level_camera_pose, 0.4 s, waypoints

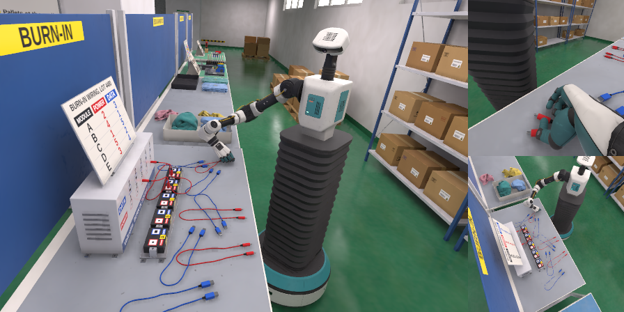R 40 764 1489, 45 84 30, 56 0 -83, 11, tips 19 29 105, 18 66 107, 6 43 75, -10 40 66, -22 39 60. Base. Camera 1619, 3 44 90, 100 -8 0
R510691622545584530556500417011t500500500i500500500m500500500r500500500l500500500 B500500500

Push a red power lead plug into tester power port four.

R512692620545584530556500417011t499500501i500500501m499500500l501500499
